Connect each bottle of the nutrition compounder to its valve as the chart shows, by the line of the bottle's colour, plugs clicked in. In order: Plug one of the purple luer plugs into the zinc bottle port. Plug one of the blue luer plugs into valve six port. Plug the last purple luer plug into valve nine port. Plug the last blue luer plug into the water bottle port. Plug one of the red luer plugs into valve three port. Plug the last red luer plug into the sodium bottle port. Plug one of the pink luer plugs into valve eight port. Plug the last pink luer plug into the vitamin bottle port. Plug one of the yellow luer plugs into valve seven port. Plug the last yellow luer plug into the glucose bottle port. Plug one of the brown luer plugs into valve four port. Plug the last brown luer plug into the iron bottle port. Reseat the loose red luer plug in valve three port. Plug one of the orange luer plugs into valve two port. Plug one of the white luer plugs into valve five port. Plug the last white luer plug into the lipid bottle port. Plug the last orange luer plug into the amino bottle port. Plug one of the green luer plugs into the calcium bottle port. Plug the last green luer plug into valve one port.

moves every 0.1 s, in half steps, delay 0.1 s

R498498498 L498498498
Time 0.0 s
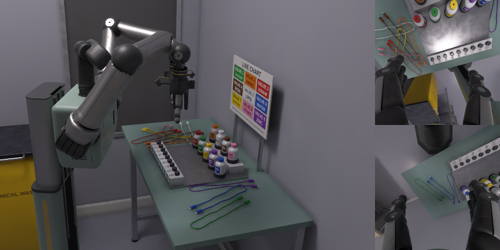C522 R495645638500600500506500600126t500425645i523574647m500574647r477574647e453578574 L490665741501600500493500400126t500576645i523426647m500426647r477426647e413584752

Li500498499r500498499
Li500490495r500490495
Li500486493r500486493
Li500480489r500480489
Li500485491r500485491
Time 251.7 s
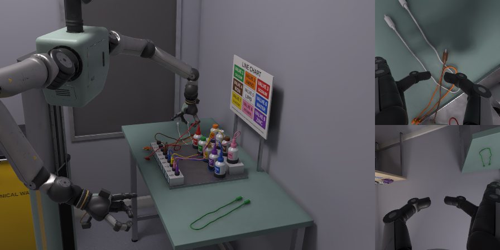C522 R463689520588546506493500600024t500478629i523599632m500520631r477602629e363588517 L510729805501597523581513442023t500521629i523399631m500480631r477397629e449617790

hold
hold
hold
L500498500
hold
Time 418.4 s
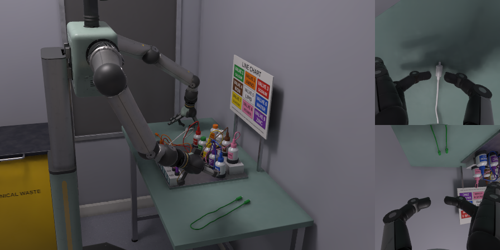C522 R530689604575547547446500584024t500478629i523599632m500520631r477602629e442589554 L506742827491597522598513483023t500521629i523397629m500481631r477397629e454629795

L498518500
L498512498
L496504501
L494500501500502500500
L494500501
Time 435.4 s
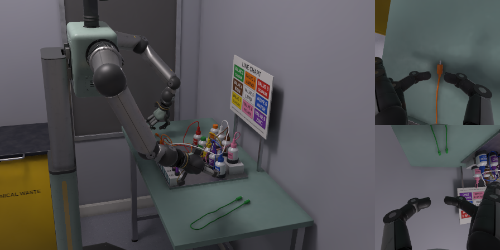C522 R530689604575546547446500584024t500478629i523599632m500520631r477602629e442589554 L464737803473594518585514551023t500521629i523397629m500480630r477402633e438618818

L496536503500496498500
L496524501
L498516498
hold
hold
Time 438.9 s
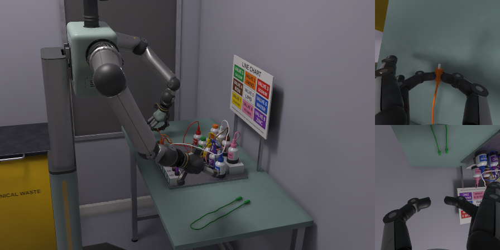C522 R530689604575546547446500584024t500478629i523599632m500520631r477602629e442589554 L464738804473595518584514553007t500515628i523415642m500490630r477421645e437619818

L506480499493498493500
L518448497480496481500i500503502
L526422497470494471500t500491495i500503501m500512493
L530406495466492465500e400438564
L535400492465490461500t500490493i500501500m500514491
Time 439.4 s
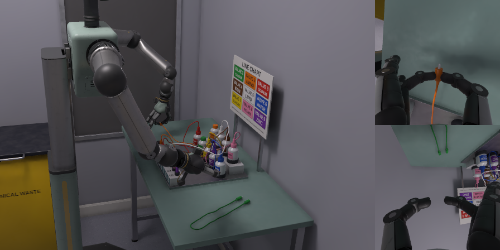C522 R530689604575546547446500584024t500478629i523599632m500520631r477602629e442589554 L469726802488599502583509554007t500515628i523420645m500490631r477423645e427612826

L543398488465486461500t500488492i500501500m500517489
L550404485466484465500t500487491m500519487
L559412479466484469500t500485490m500522485
L565420474469482471500t500484489m500524483
L568424472471482473500
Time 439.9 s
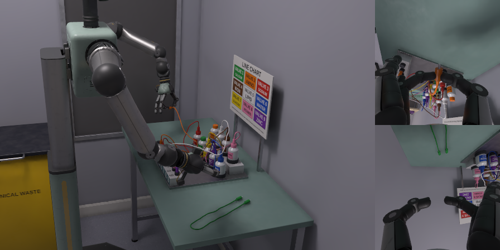C522 R529689604575546547446500584024t500478629i523599632m500520631r477602629e442589554 L484700797523593472577501564007t500514628i523422645m500490631r477423645e403603836

L572426469473482474500t500482488m500526482
L569428468473482474500
L573428465475482472500t500484489i500501501m500524483r500500501e496498501
L575432465477482474500t500484488m500525482e508498499
L580446460482482477500t500483487m500526480
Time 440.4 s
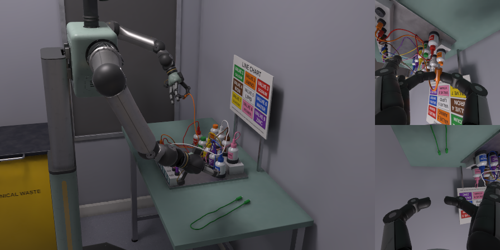C522 R530689604575546547446500584024t500478629i523599632m500520631r477602629e442589554 L507678787552574457563500577006t500514629i523422645m500490631r477422645e399602836

L585468451484484480500
L588492444487486482500
L581522441491488485500
L574546438494488487500
L567560440494488489500
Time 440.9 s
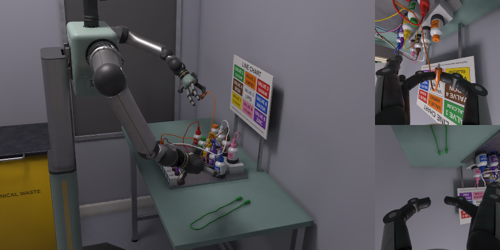C522 R530689604575547547446500584024t500478629i523599632m500520631r477602629e443589554 L529677774567561457554500584006t500514629i523423646m500490631r477423646e411608833

L561568443494488489500e566556460
L556574448494488489500
L545572458496490490500
L530566472499494492500
L514548485499496496500
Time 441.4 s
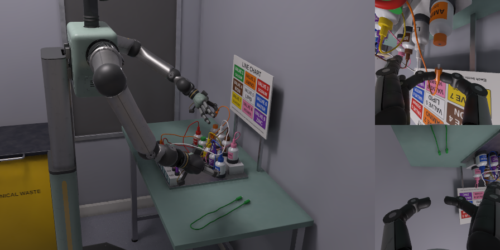C522 R530689604575547547446500584024t500478629i523599632m500520631r477602629e442589554 L545695760576552461546501589006t500514629i523423646m500490631r477423646e428624822

L501524496
L498504500t500484489m500524483
Lt500487491i500501500m500519487r500501500
Lt500491494i500502501m500514492r500502500
Li500501500m500513493r500501500
L496502503497500492500
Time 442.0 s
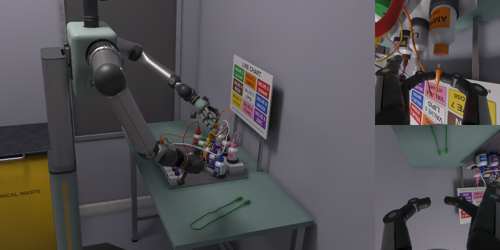C522 R530689604575546547446500584024t500478629i523599632m500520631r477602629e442589554 L546700759577552462544500590006t500514629i523424646m500490631r477424646e431628819

L492508503490500477500i500499499r500499500
L491514506487500474500i500498499m500514492
L493516505491500481500r500499499
L496512503496500490500m500513493
L498512502499500496500
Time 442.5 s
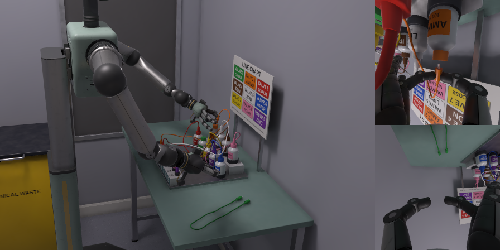C522 R529689604575546547446500584024t500478629i523599632m500520631r477602629e442589554 L546702759583537458545500589006t500514629i523423645m500490631r477423646e427636817

L496510503r500499500
L492506503m500514492
L489506504t500489493m500517490
L489506506t500487491m500519488
L489506506501500504500t500485489m500521485
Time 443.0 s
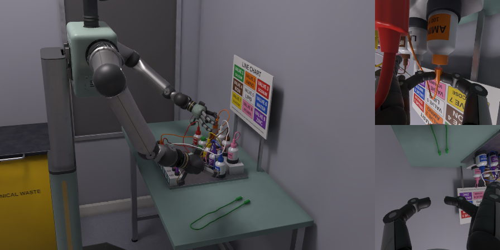C522 R530689604575546547446500584024t500478629i523599632m500520631r477602629e442589554 L545704759584535458545500589006t500514629i523423645m500490632r477422645e426637817

L489506504504500510500t500484488m500523483
L489504504506500513500t500482487m500526481
L489504504509500515500
L487504504509500517500
L485506507507500517500t500482486m500526480
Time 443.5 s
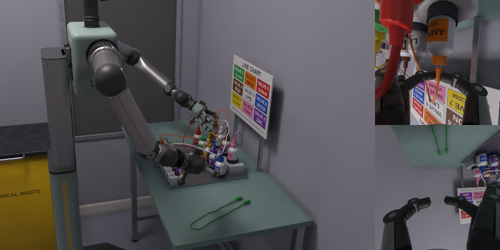C522 R530689604575546547446500584024t500478629i523599632m500520631r477602629e442589554 L545704760581543460545499589006t500514629i523423645m500490632r477422645e427634818

L485506507506500513500
Le505486503
hold
hold
hold
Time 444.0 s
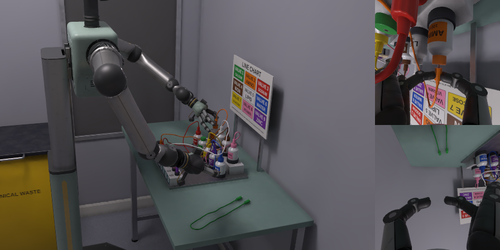C522 R530689604575546547446500584024t500478629i523599632m500520631r477602629e442589554 L544704760577550462545499589006t500514629i523423645m500490632r477422645e429630819

L485508507
L483508507
L485510507
L487512504
L487516504
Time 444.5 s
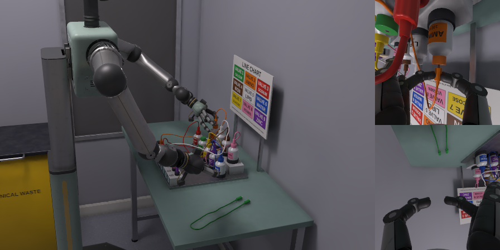C522 R530689604575546547446500584024t500478629i523599632m500520631r477602629e442589554 L544704760578550462545499589007t500514629i523423645m500490633r477422645e428630819

L489518504
L489518504
L487520504
L487522504
L487522504
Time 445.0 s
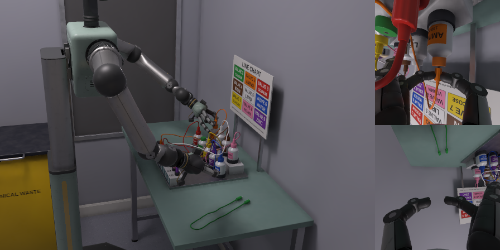C522 R529689604575546547446500584024t500478629i523599632m500520631r477602629e442589554 L544705760578550462545499590007t500514629i523423645m500490633r477422645e429631818

L487520504
hold
L487514504
L489508504
L489506504
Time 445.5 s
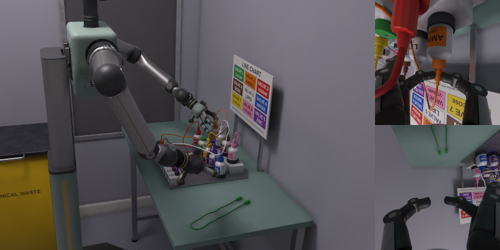C522 R530689604575546547446500584024t500478629i523599632m500520631r477602629e442589554 L544706760578550462545499590007t500514629i523423645m500490633r477422645e429631818

hold
hold
L496498501500500500500
hold
hold
hold
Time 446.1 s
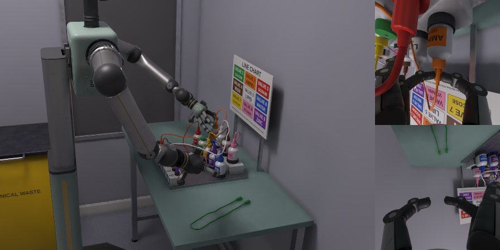C522 R530689604575546547446500584024t500478629i523599632m500520631r477602629e442589554 L544706760577550462545499590007t500514629i523423645m500490633r477422645e429631818

L498498500500500500500
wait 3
Lt500483488m500526480
Lt500491494m500514491
Lt500501500m500501500
Lm500499500
Lt500501500
Lt500501500m500499500
Lt500502500m500498500
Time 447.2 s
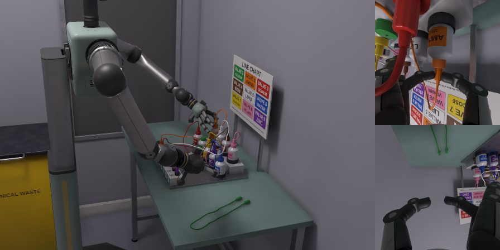C522 R530689604575546547446500584024t500478629i523599632m500520631r477602629e442589554 L544706760577550462545499589010t500515629i523423645m500488633r477422645e429631818

Lt500506500i500497499m500494500r500497499
Lt500507500i500487493m500492498r500487493
Li500483491m500495498r500482489
Lt500501499i500481488m500499498r500483489
Lt500498499i500487491r500487491
Lt500497500r500491493
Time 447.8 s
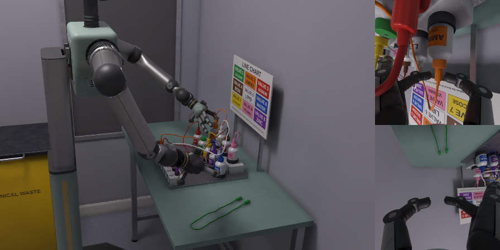C522 R530689604575546547446500584024t500478629i523599632m500520631r477602629e442589554 L544706760577550462545499589022t500521629i523404635m500482631r477405635e429631818

Li500496497
Li500496497
Lr500498498
Lr500497497
L492490503500500502500
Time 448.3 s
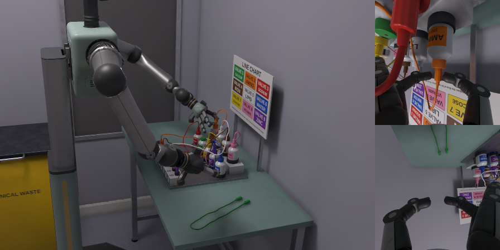C522 R530689604575546547446500584024t500478629i523599632m500520631r477602629e442589554 L544706760577550462545499589019t500519629i523398630m500483631r477400631e429631818

L487476506
L485458507
L487444506
L487432506500502500500
L485432507
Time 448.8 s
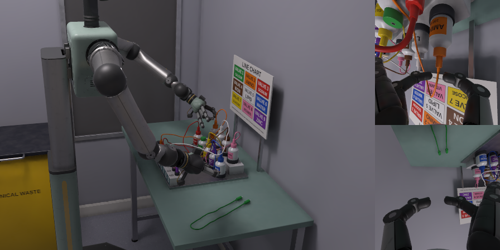C522 R530689604575546547446500584024t500478629i523599632m500520631r477602629e442589554 L542698761577551462545500590019t500519629i523398629m500483631r477400631e426627822

L483436509
L480442512498502500500
L483462509
L490484504
hold
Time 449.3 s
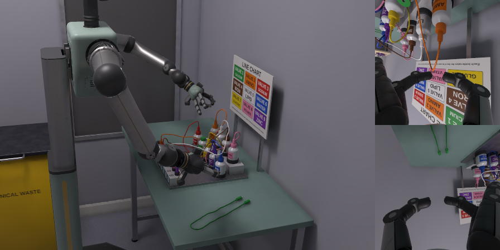C522 R530689604575546547446500584024t500478629i523599632m500520631r477602629e442589554 L538682763576551461546500589019t500519629i523398629m500483631r477400631e420619828

hold
hold
R501500504500502500500 L493494505500500502500
R513512514497516509500 L472480523506500509500t500502500m500498500e488466514
R525524528493530517500 L449468543509500519500
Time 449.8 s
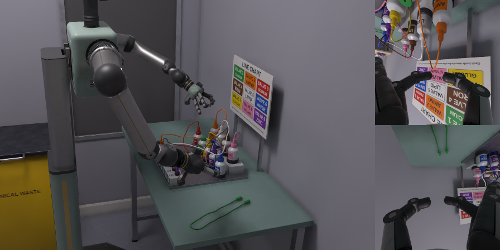C522 R530690604575547546448500586024t500478629i523599632m500520631r477602629e443590554 L537681764575553461546500589019t500519629i523398629m500483631r477400631e419616829

R529528536490544526500 L429476567513500526500
R526528532491554532500 L417496582515500530500
R526524530495556531500 L416508586515500530500
R525522528499554531500 L420514587513500528500
R525520526503552530500 L425518580513500526500
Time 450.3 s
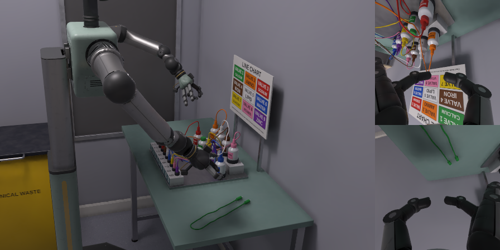C522 R538698611573567513486497599024t500478629i523599632m500520631r477602629e451596555 L519679781562571468545500589022t500521629i523398629m500481631r477400631e408606834

R526520524505550530500 L428518578512500524500
R528520521509550529500 L428520578512500524500
R528520523513554528500 L423522584513500526500e470482505
R529522527517560529500 L416524590513500528500e474480504
R527524528519560527500 L420522589515500526500
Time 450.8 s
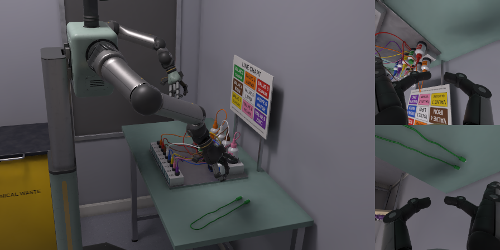C522 R546705618550586487540491591024t500478629i523599632m500520631r477602629e476611570 L496685806542588478545500589022t500521629i523398629m500481631r477400631e395600837

R527526528523560524500e571528569 L420522587515500526500
R527526526526558522500 L421520585513500526500
R529526527529560517500 L426518578512500524500
R525526526531558513500 L441512559509500517500
R525526524532558509500 L459506542506500511500
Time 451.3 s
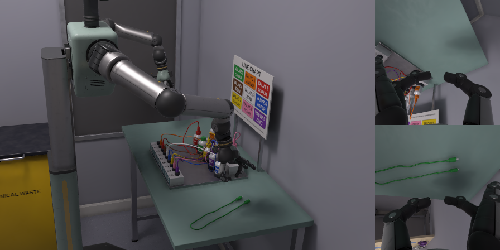C522 R554713626523597489584486552024t500478629i523599632m500520631r477602629e489618585 L476691829521597489545500589022t500521629i523398629m500481631r477400631e389599837

R526526524534558506500 L479502520
R525526524533558502500
R524528522532558496500
R522528521531556493500
R519526517531556491500 L498498498
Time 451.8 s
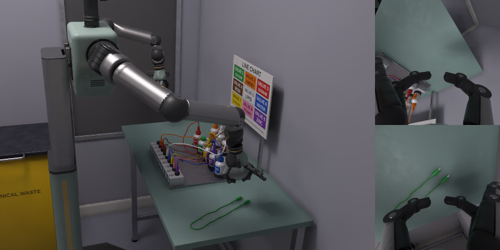C522 R561720633518598507598482500024t500478629i523599632m500520631r477602629e490623588 L472692833517598491545500589022t500521629i523398629m500481631r477400631e389599837

R514528512527548489500
R510536508519536491500
R505530507511520492500e494516503 L498498498
R503516504505508495500
hold
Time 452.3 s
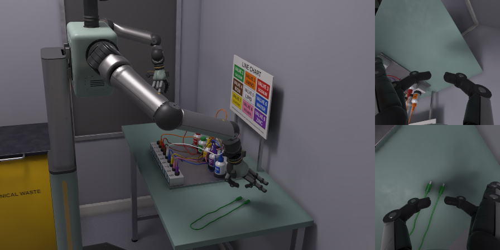C522 R565729637530594518589479459024t500478629i523599632m500520631r477602629e485630586 L472692833517598491545500589022t500521629i523398629m500481631r477400631e389599837

hold
hold
hold
hold
R498498498 L498496498
hold
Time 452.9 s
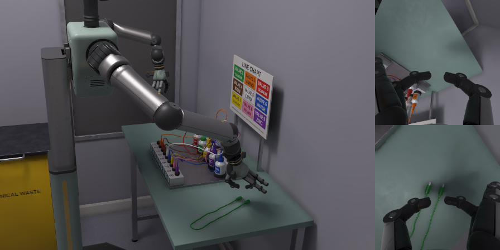C522 R565729637531593518589479458024t500478629i523599632m500520631r477602629e485630586 L472692833517598491545500589022t500521629i523398629m500481631r477400631e389599837

hold
hold
R493512507500516500500
R488528514500532500500
R489534516500540500500
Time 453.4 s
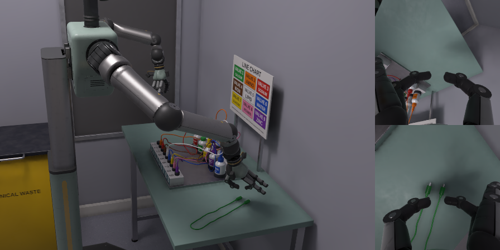C522 R564732638532594515583480449024t500478629i523599632m500520631r477602629e485632587 L472691833517598491545500589022t500521629i523398629m500481631r477400631e388599837

R492532512500544498500
R493534507498538498500
R493538507498530500500
R497534505500518500500
R498528500
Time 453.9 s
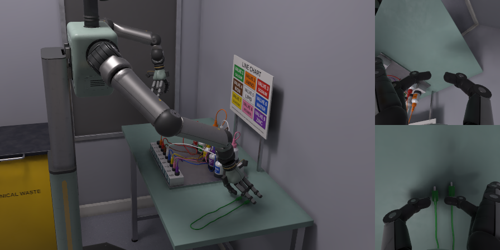C522 R563741641535594504564479426024t500478629i523599632m500520631r477602629e485639593 L472692833517598491545500589022t500521629i523398629m500481631r477400631e389599837

R498520498
R498510498
R498504498
hold
R498500498
Rt500500501
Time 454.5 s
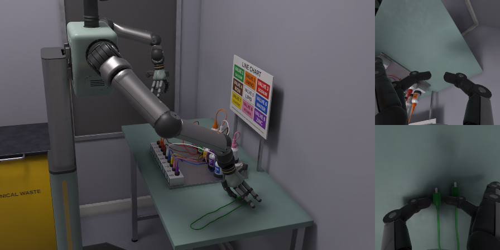C522 R563745641535594503563479425023t500479628i523599632m500520631r477602629e485641595 L471691833517598491545500589022t500521629i523398629m500481631r477400631e388599837

Rt500501501i500503497m500498500
R500502498t500504501m500495500
Rm500495500
Rt500504501i500504496m500495500
Rm500495500
Rt500503500m500495499
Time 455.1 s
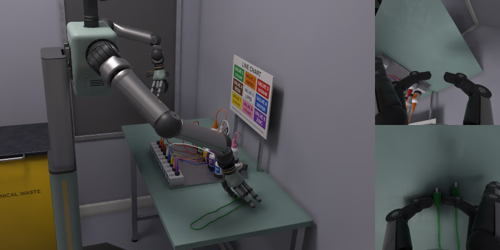C522 R563745641535594504563479425014t500483629i523598633m500515631r477602629e485641595 L471692833517598491545500589022t500521629i523398629m500481631r477400631e389599837

Rt500503500m500495500
R500502498t500503500m500495500
R500500498t500501499i500504496m500495498
R500492498t500501499i500503498m500495497r500497502
R498482498t500503498i500502498m500493496r500496503
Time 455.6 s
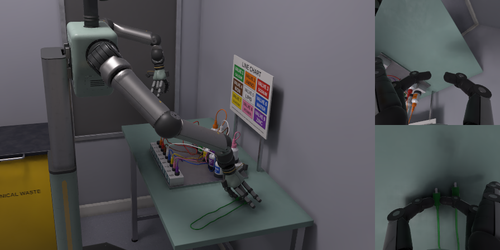C522 R563745641535594503563479425008t500485629i523598633m500510631r477602630e485641595 L472692833517598491545500589022t500521629i523398629m500481631r477400631e389599837

R500464498i500501499r500495504e507482491
R498456498t500505498i500499501m500493497r500496503e506476487
R498470498i500495504m500493496r500496504 L498498498
R498488500t500506497i500494505m500492495r500494504
Rt500507497m500490495r500493505
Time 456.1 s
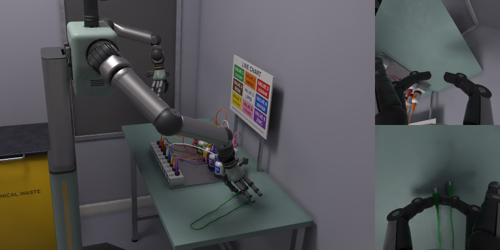C522 R563737641535594503563479425007t500485629i523596635m500510631r477596635e485637592 L472691833517598491545500589022t500521629i523398629m500481631r477400631e389598837

R500498498t500507496i500495503m500489494
Rt500508496i500497502r500493504
Rt500508495i500497502m500487492r500493504
R498508498t500509495i500494504r500493504
R498528498m500486492r500493504
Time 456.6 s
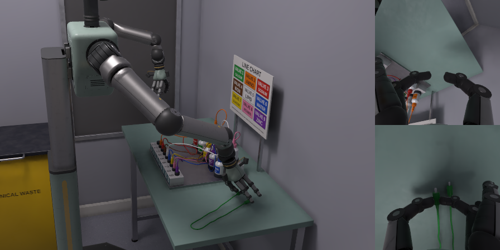C522 R563738641535594503563479425007t500485629i523590639m500510631r477585641e485638593 L472691833517598491545500589022t500521629i523398629m500481631r477400631e389598837

R498536500
R498528500i500497502r500495502
R498514498
hold
hold
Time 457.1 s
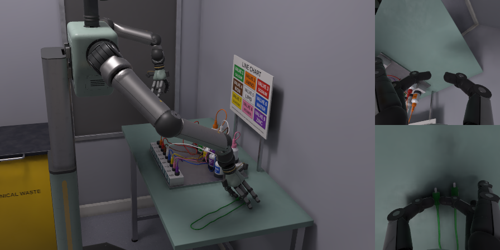C522 R563744641535594503563479425007t500485629i523585642m500510631r477578645e485641595 L472692833517598491545500589022t500521629i523398629m500481631r477400631e389598837

hold
Rr500499501
hold
Rt500507496m500489494
Rt500502499m500496498r500500499
Rt500499500m500501500
Rr500501499
Rt500498500
Rt500498500m500502500
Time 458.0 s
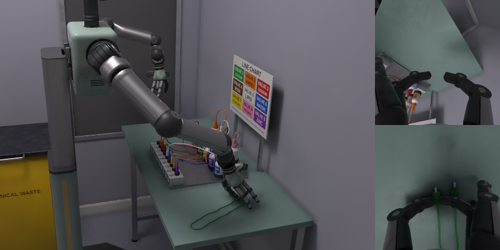C522 R563744641535594503563479425008t500485629i523585642m500511631r477578644e485641595 L472692833517598491545500589022t500521629i523398629m500481631r477400631e389598837

Rt500496500m500504500
Rt500494500i500506496m500509500r500508496
Rt500494500i500509494r500515492
Rt500497500i500509493r500515492
Ri500509493r500515490
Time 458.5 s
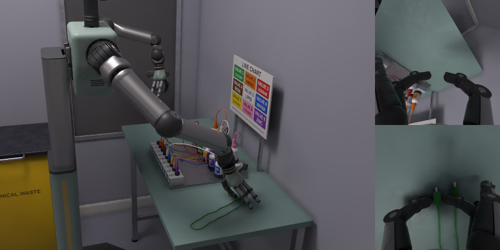C522 R563744641535594503563479425023t500479629i523592638m500519631r477590638e485641595 L472692833517598491545500589022t500521629i523398629m500481631r477400631e389598837

Ri500509493r500510493
Ri500508493r500508494
Ri500505495m500500499r500505496
hold
Ri500502498
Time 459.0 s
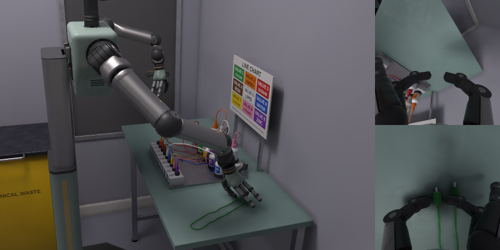C522 R563744641535594503563479425023t500479629i523601630m500520631r477602630e485641595 L472692833517598491545500589022t500521629i523398629m500481631r477400631e389598837

R500496498i500501500
Ri500500501
Ri500500501
hold
hold
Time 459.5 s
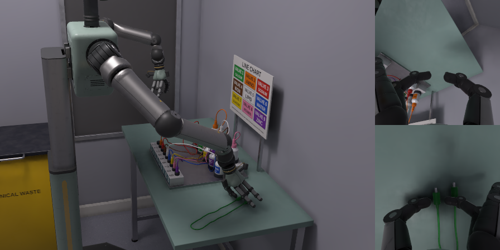C522 R563744641535594503563479425023t500479629i523602630m500520630r477602629e485641595 L472692833517598491545500589022t500521629i523398629m500481631r477400631e389598837

R498498500507522503500i500501499
R498500502513540506500e491530520
R498502502509530505500
R498502498i500502498e494520513
R500502498500502500500e496516511
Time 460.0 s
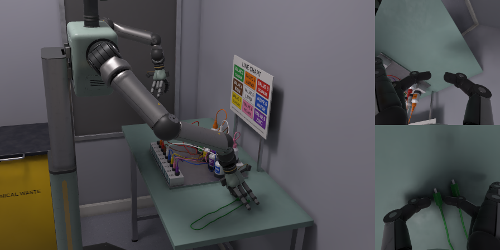C522 R563744641532595502548486413023t500479629i523601631m500520630r477602629e484644597 L472692833517598491545500589022t500521629i523398629m500481631r477400631e389598837

R498506498e495514509
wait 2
R500502498
hold
Rt500501500i500502498m500499500
R501502496t500504500m500495500
R501504496e497508509
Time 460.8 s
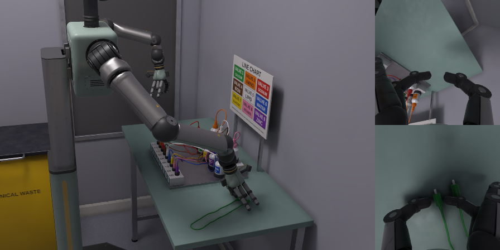C522 R563745641532595502547486413022t500480628i523601631m500520630r477602629e483647598 L472692833517598491545500589022t500521629i523398629m500481631r477400631e389599837

Rm500495500e497510509
Rt500503501m500495500
Rm500495500
Rt500502501m500495500
Rt500500499i500502498m500496498
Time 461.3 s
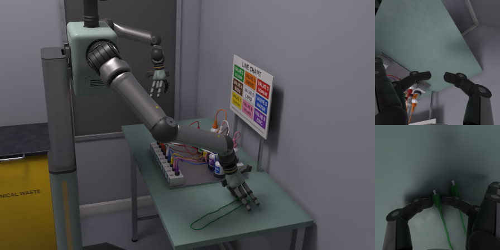C522 R564745641532595502547486413011t500484628i523600631m500513631r477602629e482648599 L472692833517598491545500589022t500521629i523398629m500481631r477400631e389599837

R499500494t500507496i500499500m500487492r500497502
R499494496t500513491i500497503m500479484r500494505
R500482498t500515491i500495504m500478484r500492507e496502499
R498464498t500514492i500494505m500481488r500493505e493504495
R496456499t500510495i500493505m500486493r500493505e493502493
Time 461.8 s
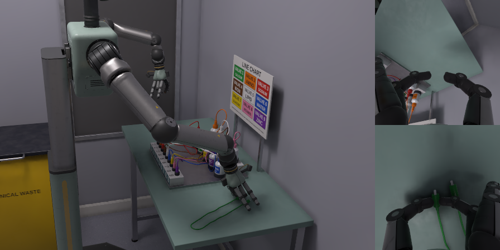C522 R564743641532595502547486413007t500485628i523595635m500510629r477594636e481648597 L472691833517598491545500589022t500521629i523398629m500481631r477400631e389599837

R500466498t500508496i500494504m500490495e498500498
Rr500494504
Rm500489494r500497502
hold
R498498500
